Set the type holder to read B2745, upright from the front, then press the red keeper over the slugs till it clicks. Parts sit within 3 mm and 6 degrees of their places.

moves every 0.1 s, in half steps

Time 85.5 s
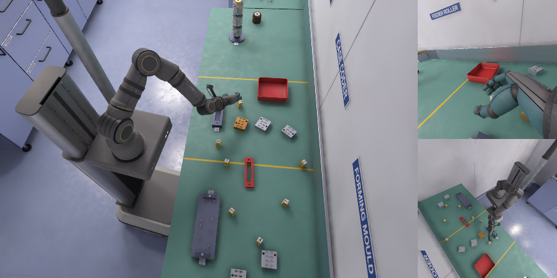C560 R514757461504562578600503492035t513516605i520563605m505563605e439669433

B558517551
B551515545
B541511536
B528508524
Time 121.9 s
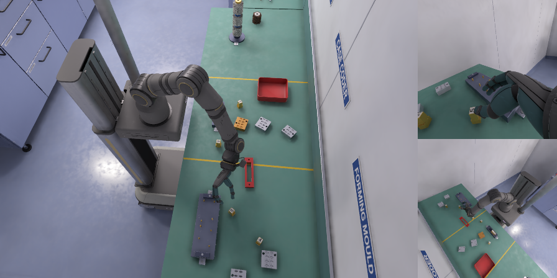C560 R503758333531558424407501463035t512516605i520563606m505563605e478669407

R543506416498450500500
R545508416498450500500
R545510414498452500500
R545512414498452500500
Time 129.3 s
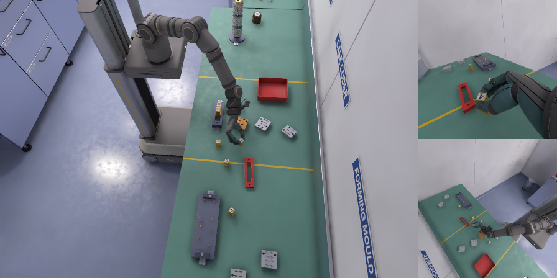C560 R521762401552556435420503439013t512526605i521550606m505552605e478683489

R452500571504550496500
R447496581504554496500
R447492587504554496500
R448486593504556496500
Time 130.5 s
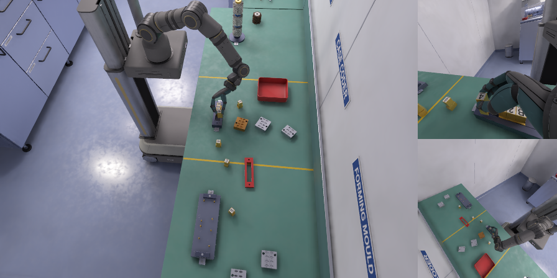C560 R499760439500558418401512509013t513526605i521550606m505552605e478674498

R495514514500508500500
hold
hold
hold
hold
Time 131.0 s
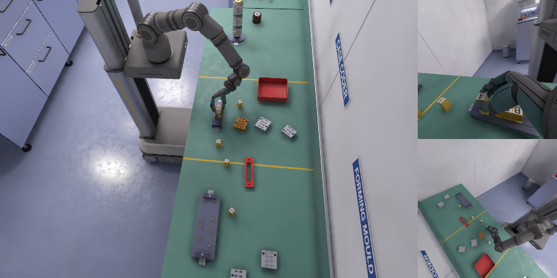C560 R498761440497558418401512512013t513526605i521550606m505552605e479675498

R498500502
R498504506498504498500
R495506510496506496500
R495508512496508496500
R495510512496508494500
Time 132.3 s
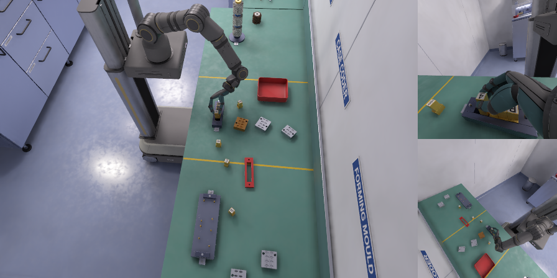C560 R496766443494556417402513516013t514525605i521550606m505551605e480678498

R508512498505500516500
R508512498507500516500
R508512502507500514500
R506512506
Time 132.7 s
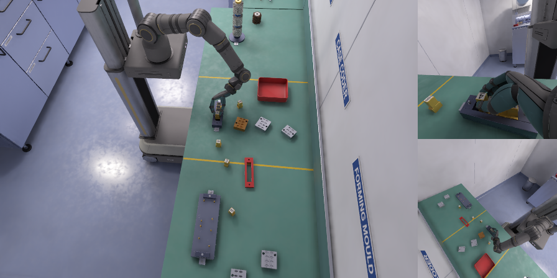C560 R497768443489558419402504517013t514525605i521550606m505551605e482683498

R504510508
hold
Rt502519494i497489496
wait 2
Rt501511497i498493498m500497499
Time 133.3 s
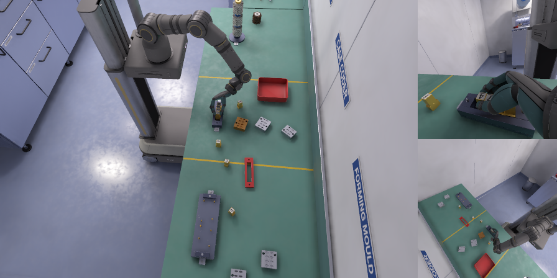C560 R497770444488558420401503517013t513526605i521551606m505552605e482684498

Rt500502500i500499500m500499500
Rt500499500i500501500m500501500
Rt500499500i500501500m500501500
Rt500499500i500502500m500502500
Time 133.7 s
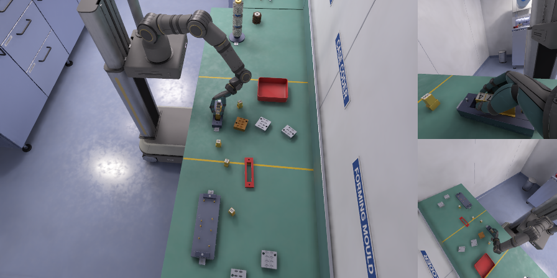C560 R497770444488558420401503517017t513523605i521552606m505553605e482684498

Rt501498500i500503500m500503500
Rt500494499i500508499m500507500
Rt500496499m500505500
Rt499498499i499504499m500502500
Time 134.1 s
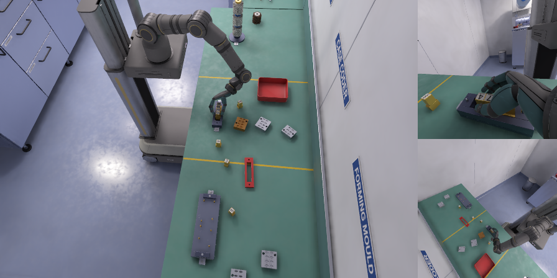C560 R497770444488558420401503517027t513519605i521559605m506559605e482684498

hold
R500494500t500497500i499503500m500503500
R500478500t500496500i500504500m500505500
R500462498500498500500t500497500m500504500
R502446496500490500500
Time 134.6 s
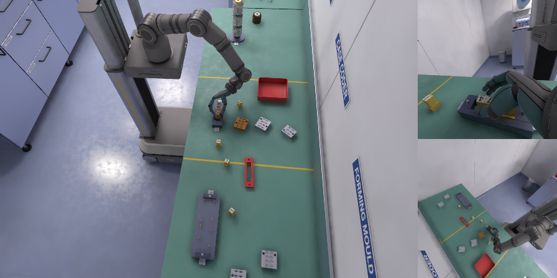C560 R497767444488558420401503517034t513516604i520563605m506563605e482682498

R504444492500480500500
R509452491500470500500
R511464489500466500500
R511476489500466500500
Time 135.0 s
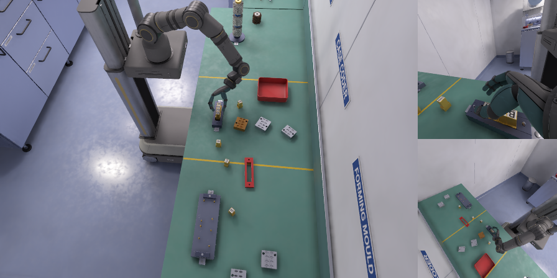C560 R498760443498558419400503504035t513516604i520563605m506563605e479674500

R509484491500472500500
hold
hold
hold
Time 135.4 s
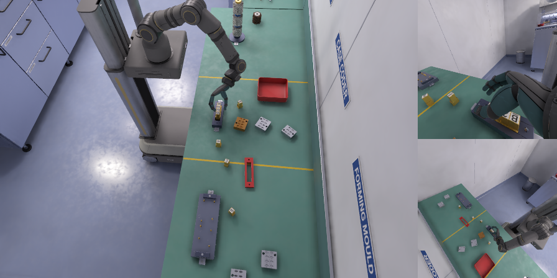C560 R500758442508558419400503492035t513516604i520563605m506563605e477671501

hold
hold
B500497500
B499489500
B498480500
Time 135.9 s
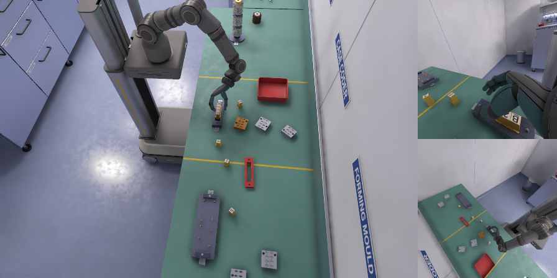C560 R500758441508558419400503492035t513516604i520563605m506563605e477671500

B496470499
B495462499
B494453499
B494446499
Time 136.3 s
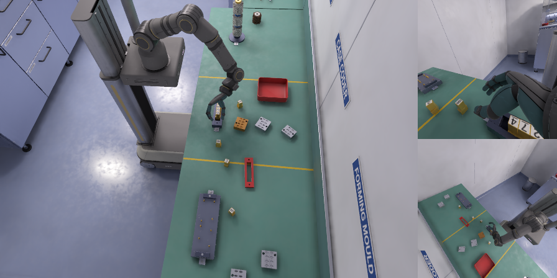C560 R496758426508558419400503492035t513516604i520563605m506563605e474671486

B494440499
B493435499
B492431499
B491427499
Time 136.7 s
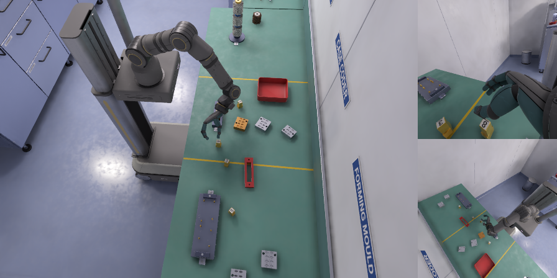C560 R490758400508558419400503492035t513516604i520563605m506563605e468671460

B491426499
B492425499
B492427499
B492429499
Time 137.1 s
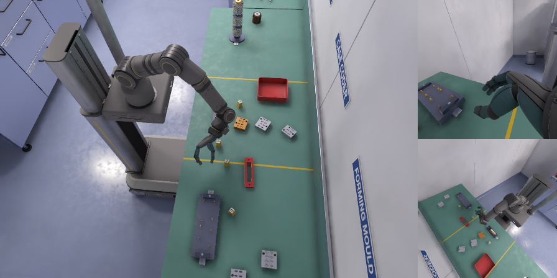C560 R483758374508558419400503493035t513516604i520563605m506563605e461671430

B492432499
B493436499
B493442499
B494449499
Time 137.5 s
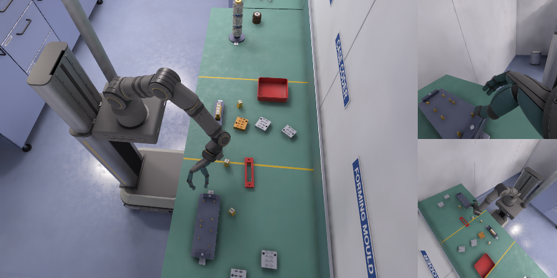C560 R476758344508558419400503493035t513516604i520563605m506563605e454671404

B495456499
B496464500
B497473500
B498483500
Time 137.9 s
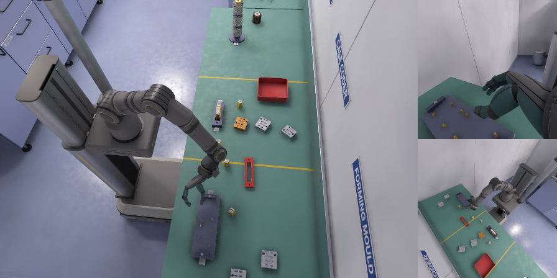C560 R473758330507558419400503493035t513516604i520563605m506563605e451671389

B499492499
hold
hold
hold
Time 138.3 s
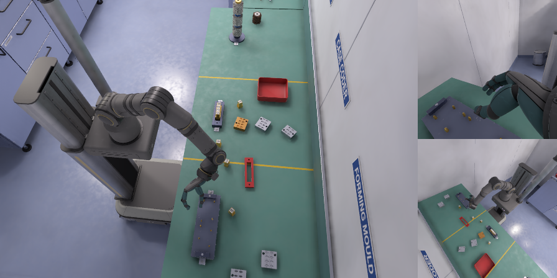C560 R472758327507558419400503493035t513516604i520563605m506563605e450671387

hold
R504500498500492500500
R508500496500484500500
R512498493500474500500
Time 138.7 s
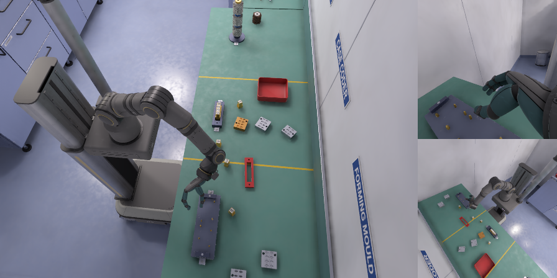C560 R472758327511558419401503489035t513516604i520563605m506563605e450670388

R514498491500466500500
R517498487500458500500
R519498487500454502500
R521500485502450502500
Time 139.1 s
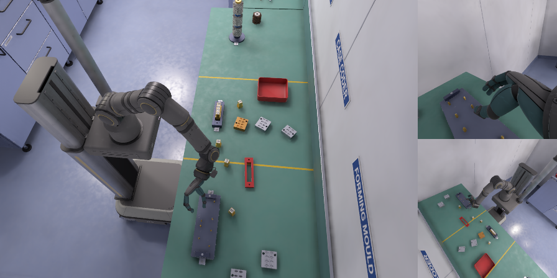C560 R475757325525558423404503471035t513516604i520563605m506563605e448667389

R523500485502448502500
R521500485500448500500
R521500485500446500500
R519500485500446500500
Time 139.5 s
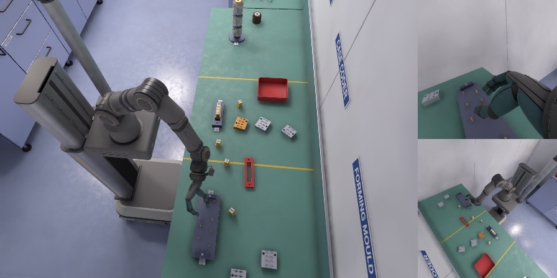C560 R480758323547558434418502443035t513516604i520563605m506563605e446664390

R519500485500446500500
R519500485500448502500
R519502485500448502500
R519502485500448502500
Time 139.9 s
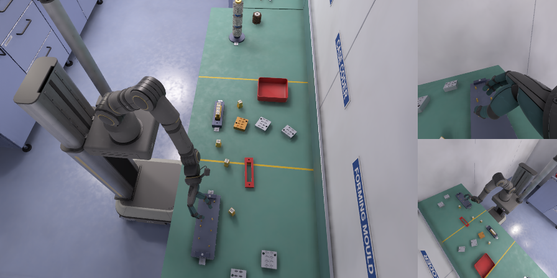C560 R483758321563559450437502422035t513516604i520563605m506563605e444662390

R519502485500446502500
R517502487500446500500
R517502487500446500500
R519502487500446500500
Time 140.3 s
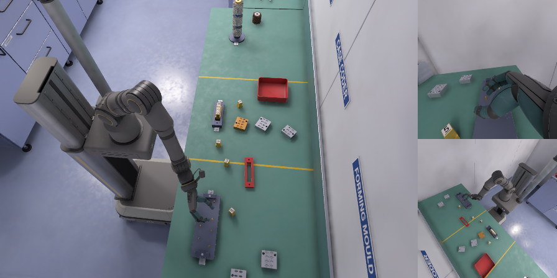C560 R486758320575559469461501408035t513516604i520563605m506563605e442661386

R519502485500446502500
R519502485500446502500
R519504485500446502500
R519504487500446500500
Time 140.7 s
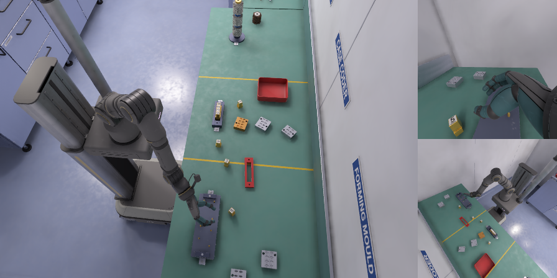C560 R489758318579560488485501401035t513516604i520563605m506563605e438662378

R519504487500446500500
R517502487500446500500
R517504487500446500500
R517504487500446500500
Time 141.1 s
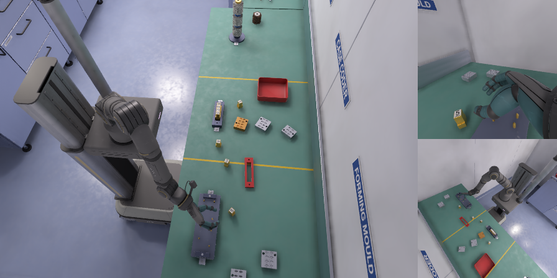C560 R492759317579559514516501401035t513516604i520563605m506563605e433664370

R517504487498446500500
R517506487498446500500
R517506487498446500500
R517508487498446502500
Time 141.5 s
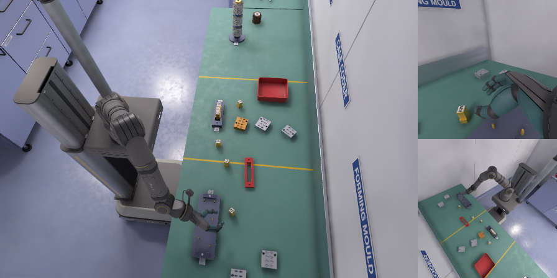C560 R494760315574559532540500408035t513516604i520563605m506563605e430669363

R515508489500446502500
R512510491500452502500
R510510492500458500500
R508510494500466500500
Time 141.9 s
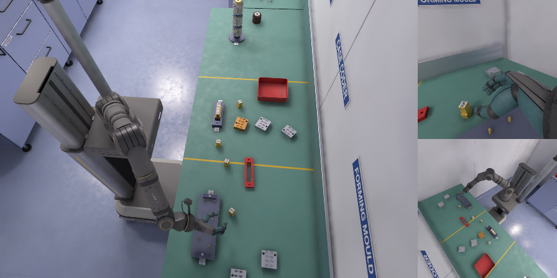C560 R496761314561560552565500424035t513516604i520563605m506563605e430677358

R506510496500474500500
R504508498
R502504500500492500500
hold
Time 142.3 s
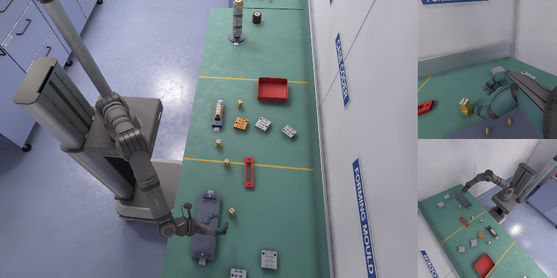C560 R497763314556560557571500430035t513516604i520563605m506563605e430681356

hold
R500500500
hold
R504500502
R519504517
R536508536
R550518548498500500500
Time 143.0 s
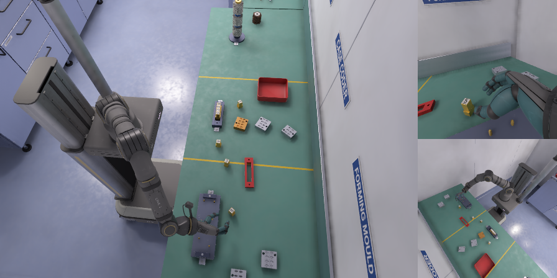C560 R499763316556560557571500430035t513516604i520563605m506563605e431681356

R554526553t500504500i500497500m500497500
R546536544498502502500t500506500i500495500m500495500
R534540534m500495500
R523538521t500504500i500495500m500495500
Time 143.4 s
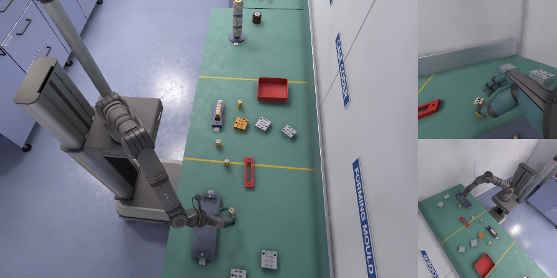C560 R505767322556560557571500430027t513520604i520560605m506560605e435683358

R511532513t500504500i500495500m500495500
Rt500504500i500495500m500495500
R502510502t500504500i500495500m500495500
Rt500504500i500495500m500495500
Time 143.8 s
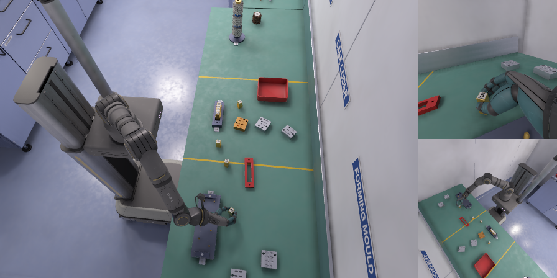C560 R507772324556561556571500429016t513524605i520554605m506553606e436685358

Rt500499500i500497500m500499500
Rt500505498i499498499m500498498
Rt501512496i499496498m499495497
R500500500t501516495i499495498m499493497
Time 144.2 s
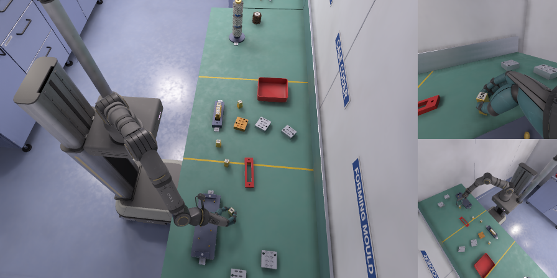C560 R507772324556561556571500429015t513524604i520552605m506552605e436686358

Ri499494498
hold
hold
R500482506
R497464516502498500500
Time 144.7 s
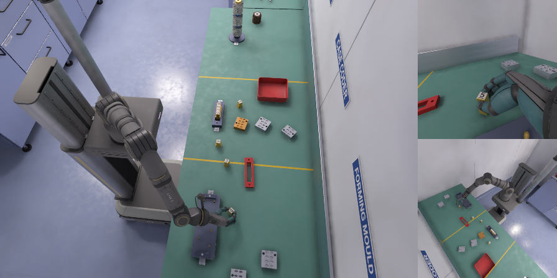C560 R507772324556561556571500429013t513526604i520552605m505552605e436685358

R492450542502492500500
R485446569502486500500
R479450601502482502500
R476454623504478502500
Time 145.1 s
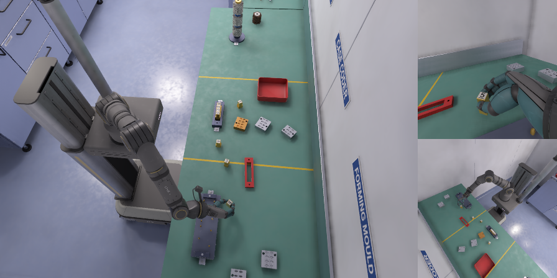C560 R506765331554560559573500432013t512526604i520552605m505552605e435676362

R476462637504476504500
R475466643504474504500
R477472645504472504500
R477474645504472504500
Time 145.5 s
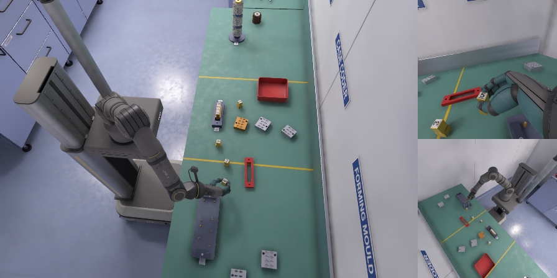C560 R502759351546560565581503441013t512526604i520552605m505552605e433665369

R479478647504472504500
R481480647504474504500
R483484647504474504500
R485486649504472504500
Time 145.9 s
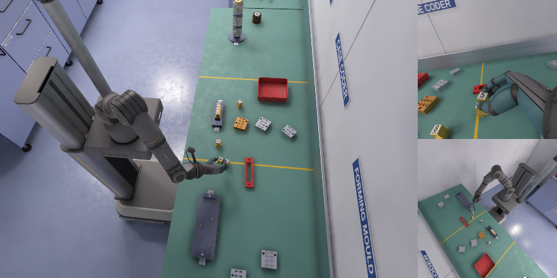C560 R498756377533560573589506455013t512526604i520552605m505552605e432658376

R485490647504472504500
R487492650504472504500
R489496650504474504500
R491500650504474504500
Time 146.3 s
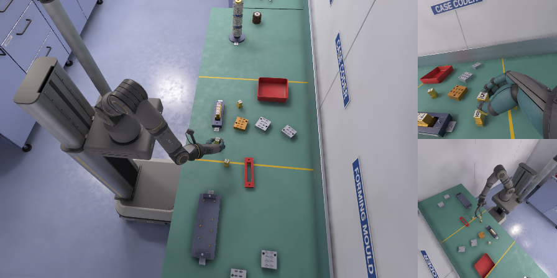C560 R496755397523559577594508466013t512526604i520552605m505552605e433655383

R493504650504474504500
R493512646502474504500
R494518634502476504500
R495526616502480504500
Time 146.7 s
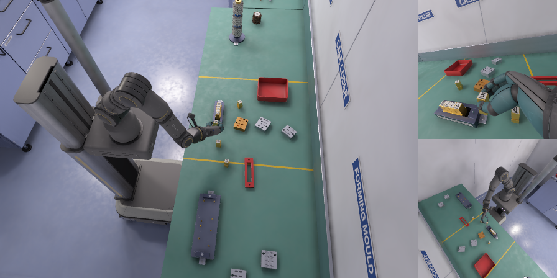C560 R494756423509559580598511481013t512526604i520552605m505552605e436655389

R498532584502486502500
R499536556502490502500
R501526530
hold
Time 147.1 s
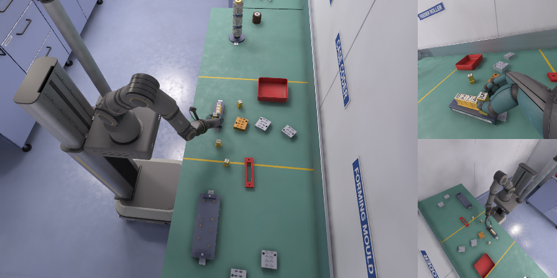C560 R494761434503558581599512488013t512526604i520552605m505552605e442659391

R500506504
hold
hold
hold
hold
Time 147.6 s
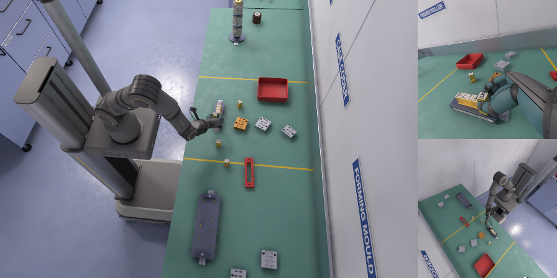C560 R494762435503558581599512488013t512526604i520552605m505552605e442660391

hold
R500498498
R500498496
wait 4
R502500502
R504504504
